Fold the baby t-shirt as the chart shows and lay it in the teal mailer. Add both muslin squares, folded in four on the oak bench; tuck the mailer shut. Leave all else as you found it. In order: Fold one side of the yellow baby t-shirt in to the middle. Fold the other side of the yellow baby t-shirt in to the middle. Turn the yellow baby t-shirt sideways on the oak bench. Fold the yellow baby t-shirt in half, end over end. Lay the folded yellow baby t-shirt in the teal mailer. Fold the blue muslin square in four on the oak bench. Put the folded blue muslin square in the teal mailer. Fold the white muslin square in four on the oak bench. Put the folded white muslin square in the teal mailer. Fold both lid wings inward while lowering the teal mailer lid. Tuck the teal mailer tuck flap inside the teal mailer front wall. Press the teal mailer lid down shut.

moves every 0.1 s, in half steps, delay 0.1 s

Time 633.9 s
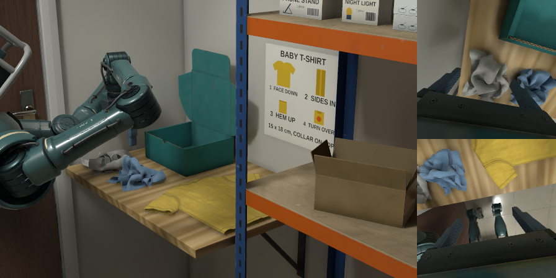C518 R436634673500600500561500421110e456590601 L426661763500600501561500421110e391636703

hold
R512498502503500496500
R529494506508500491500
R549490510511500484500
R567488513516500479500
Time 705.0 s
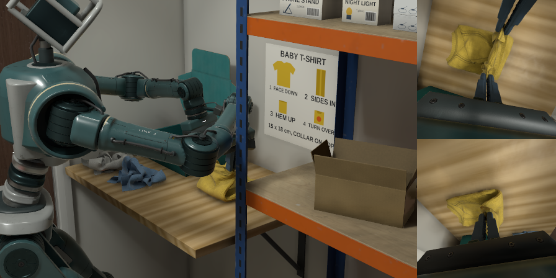C518 R517660681492595530419511443006e490617597 L501659701525596489424512437004e438617763

R541518528505500495500 L539516530503498496500e502496498
R538520526 L535520527503498496500
R534522525503502496500 L534524525503498496500
R530526522 L528526522503500496500
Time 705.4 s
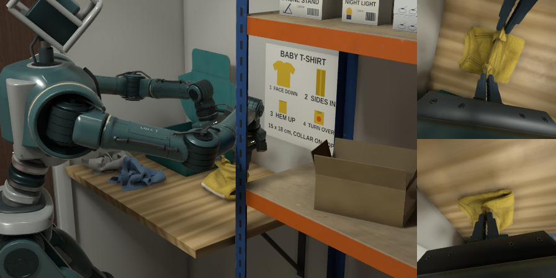C518 R525664687494594532419514443006e490617605 L510663708527596492424516437004e439617761

R525528517503502496500 L523528519503500496500
R520528514503502496500 L519530518503498496500
R518530512 L518530514
R514530511501500496500 L514530511502500498500
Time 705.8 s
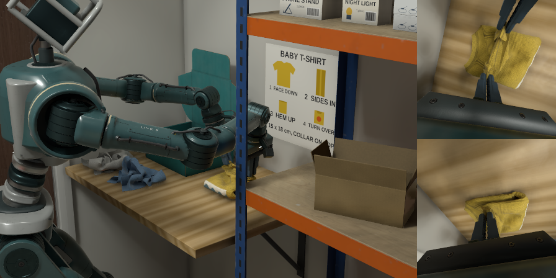C518 R530670691496594534419517444006e490619611 L515669712529595493425518436004e439620760

R511530508503500496500 L511530508503500496500
R509532504 L507532505
R506530503502502498500 L505530505
R502520502 L504520503
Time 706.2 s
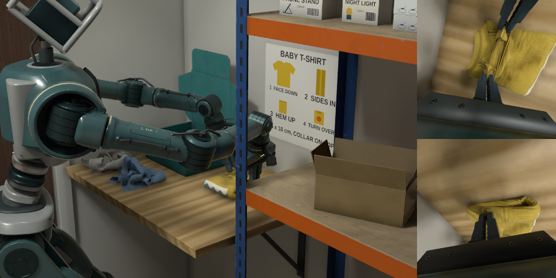C518 R533677692498594535419519445006e489622613 L517676713530595494425520436004e438623759

hold
hold
hold
L500500502
hold
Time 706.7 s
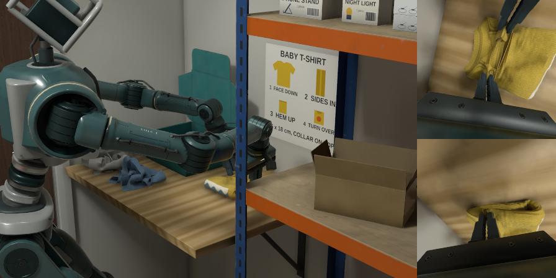C518 R533678692499594535418519445006e488622613 L517678713530595494425520436004e438623759

hold
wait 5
R500494500 L496494497
R500488500 L491486494
R498488498 L489484492
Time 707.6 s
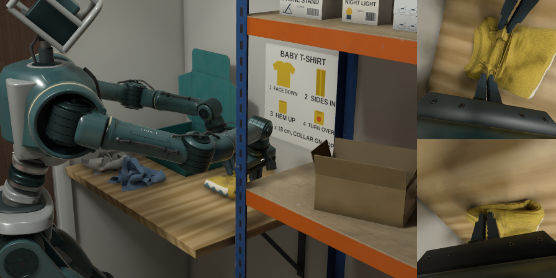C518 R533677692499594535419519445006e489622612 L517677713530595494425520436004e438622760

R496492497 L487490491
R498500498 L487500491
R498504500 L489506494
R500508500 L493510497
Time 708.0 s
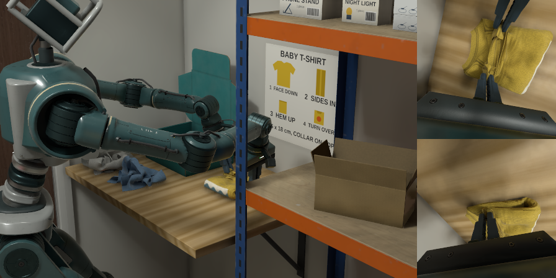C518 R532676692499594535418519445006e489622611 L514675711531595494426520436004e437623761

R500508500 L496510497
R500506500 L498508500
hold
hold
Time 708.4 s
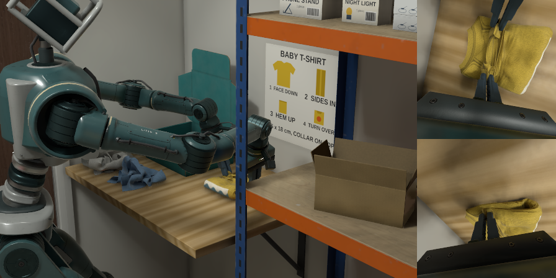C518 R532677692499594535418519445006e489622612 L513677711531595494426520436004e437623761

hold
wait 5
R504500501500500500539 L504498503500500500540
R506498503 L506498503
R507496507 L507496505
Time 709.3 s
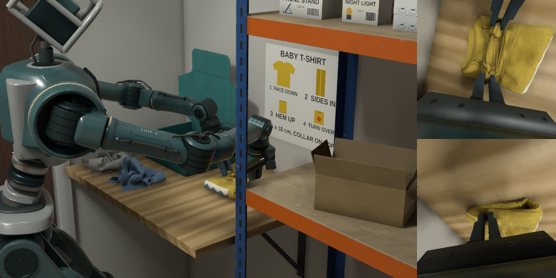C518 R533677692498594535418519445018e489622612 L514677711530595494426520436020e437623761

R509494508 L509494506
R511494508 L511492508
R511494508 L511494508
R509496508 L509496506
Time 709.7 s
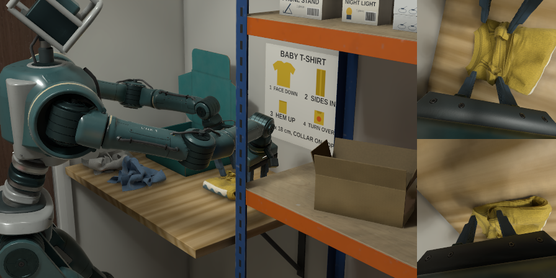C518 R535676694498594535418519445045e489621616 L516675713531595494426520436044e438622760

R507496507 L507496503
L504498503
hold
hold
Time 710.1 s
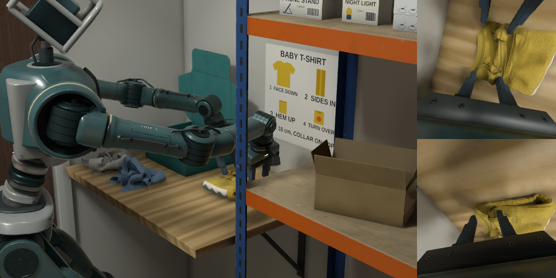C518 R536675695498594535419519445045e488620617 L517675714531595494425520436044e438622760

hold
hold
L498502500
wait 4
R506500503501500496500 L507500505503498496500
R511498508503500494500 L514498511503498494500
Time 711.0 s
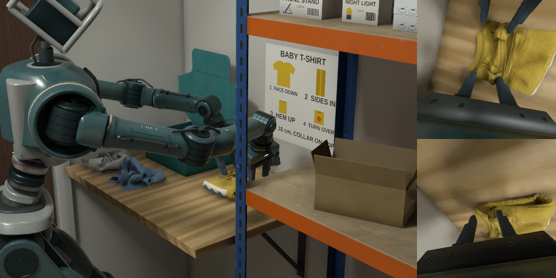C518 R536675695499594535419520445045e488620617 L517675714531595494426520436044e438622760

R514498511505502495500 L516498511503498494500
R514498511505502495500 L518498514e504492499
R514500511503502494500 L516500511503500496500e504490499
R514500511503502494500 L516498513505500495500
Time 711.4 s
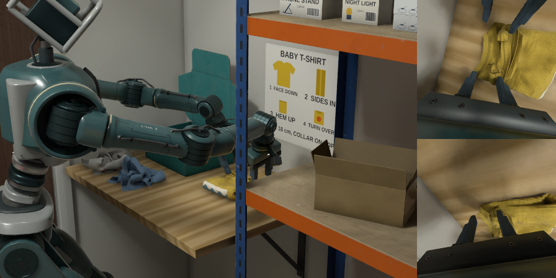C518 R539675697503592538419525447045e488620619 L520675717534594497427524436044e439621760

R514498511503502494500 L516498513505498495500
R512498511505502495500 L516498511503498496500
R512498511505502495500 L516498513503498496500
R514500511503502494500 L516498513503498494500
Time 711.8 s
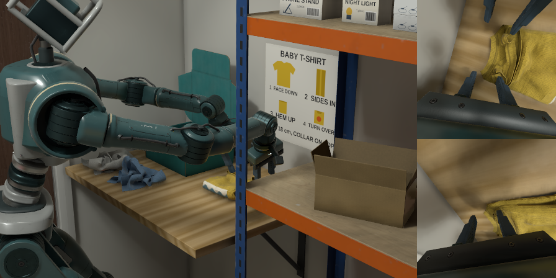C518 R542675699508591541419530449045e488620621 L524674720537593500429529436044e440620759

R514500511503502496500 L516500513503500494500
R513496509503502496500 L516498513503500496500
R506484503503500496500 L509484508502498498500
R496472497503500496500 L502468500
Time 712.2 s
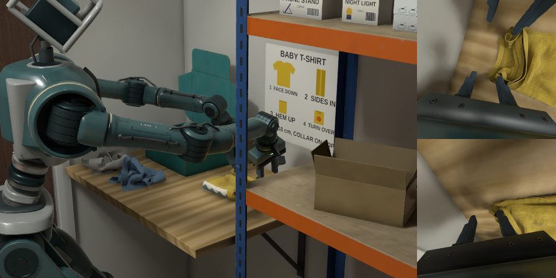C518 R544674701510590543419533451045e488619622 L527674722540592502430532436044e440620759

R488462488 L495460495500500500500
R481458482 L489458492498502502500
R472462476497498506500 L478462488495502507500
R465470471492496511500 L463470481491504513500
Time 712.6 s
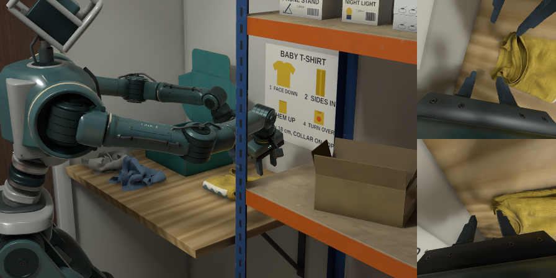C518 R541666698511589543420534451045e490617614 L525665721539592501430531436044e440616760

R460476464489496512500 L450478474489504516500
R455480461489496512500 L443484471487504514500
R458488463492496511500 L444490473489504512500
R467494473494496509500 L453496479494504509500e489496514
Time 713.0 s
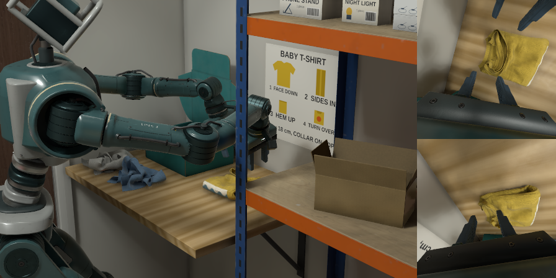C518 R532661691502593537419523446045e491615606 L514661715530595493425518436044e437616764

R483500484 L474500487497502506500
R495500495
L500500500
hold
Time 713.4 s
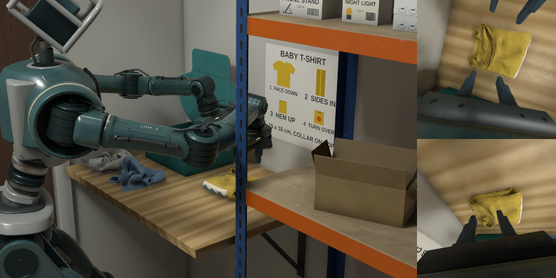C518 R529660688499594535419520445045e491615604 L509660713526596490424514437044e436615765

R498500500500500500495 L498500498500500500496
R485502491499500504500 L490504488500500502500
R473508481499498506500 L480508476499500504500
R463514468497498507500 L472514466499502504500
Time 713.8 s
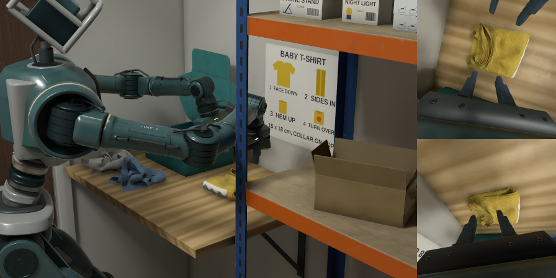C518 R526661687497594535419518444045e491616601 L507661711525596490424513437040e436616764

R459522461496498511500 L467520459499502506500
R463530462495498513500 L469528459498502508500
R465534473496496511500 L474534464499502506500
R469540482497496507500 L478538475499500504500
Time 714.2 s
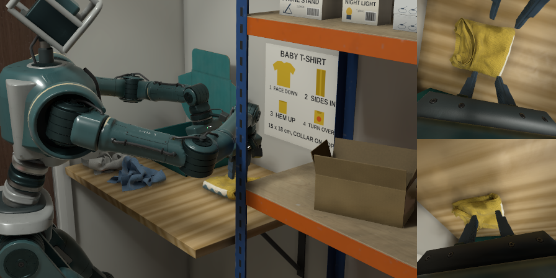C518 R517666679489594532419510442040e490620595 L500667702521597489422509438040e437620763

R476542487499498504500 L481542480
R483542493500500502500 L488540488
R491534496 L493532493
R496520499 L498518498
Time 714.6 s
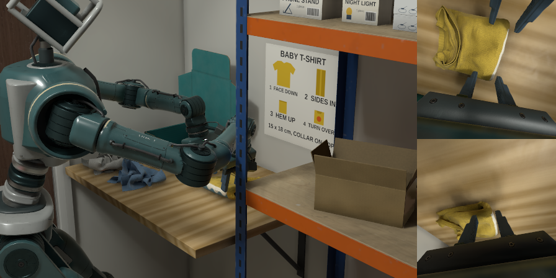C518 R513675677487594531419508441040e488624592 L498675699520597489422508437040e436624762

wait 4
L500500500
hold
hold
Re496512501
Re489532506
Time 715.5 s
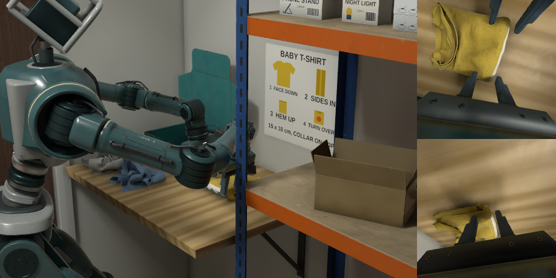C518 R513676677487594531419508441040e488625592 L497676699520597489422508437040e436624761

Re483546513
Re480550517
Re478548518
Re477546522
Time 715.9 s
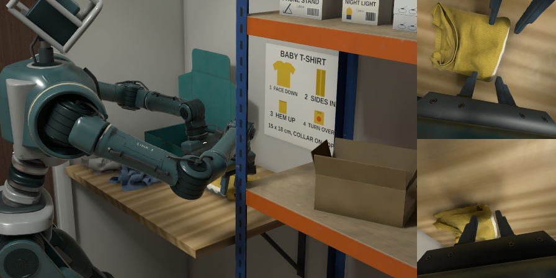C518 R513676677487594531419508441040e483635596 L497676699520597489422508438040e436624761

Re477544526
Re474542528 L500500500
Re476538530
hold
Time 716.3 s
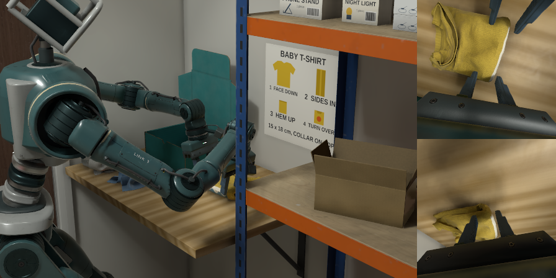C518 R513676677487594531419508442040e478644601 L497676699520597489422508438040e436624761

Re494510509
hold
hold
hold
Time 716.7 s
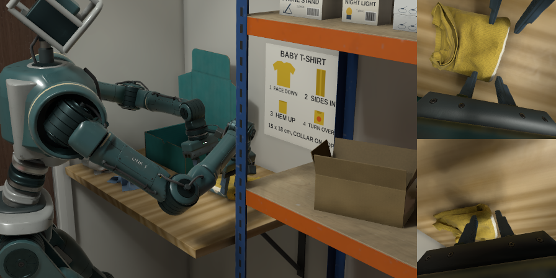C518 R513676677487594531419508442040e477646603 L497676699520597489422508438040e436624761

R500508502 L502508500
R500516502498500498500 L504518501
R499522504496500497500 L504522501
R499520504 L504520501498502498500
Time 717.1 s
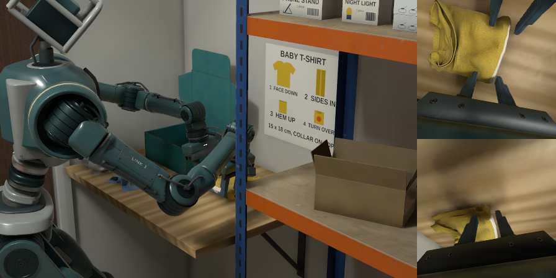C518 R513679678488595530419508441040e477646603 L498679699519597489422508438040e436625761

R499520504498500498500 L502520500
R499520504496500497500 L502520500
R500516502 L502514498
R500512500 L502510500
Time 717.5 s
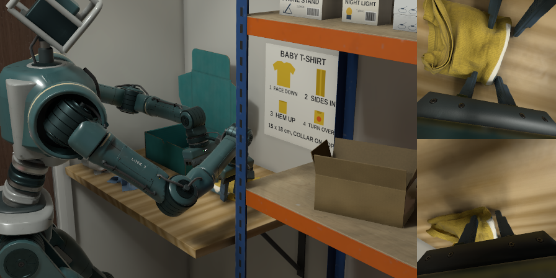C518 R513681679490595529420509441040e476647603 L498682699521597488422509438040e435627761

R500510500 L502508500
hold
hold
hold
R500508500
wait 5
R500508500500500502493 L500506500500500502493
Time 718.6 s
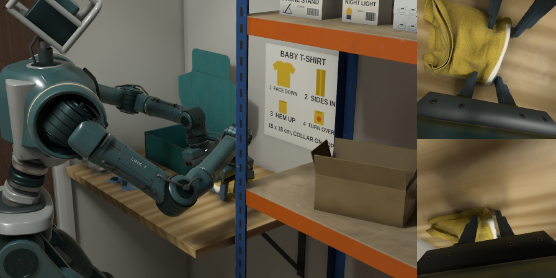C518 R513681679490595529420509441040e476647603 L499682699521597488422509438040e435627761

hold
L500508500500500502493
R498508498498500502493
L498508500500500502493
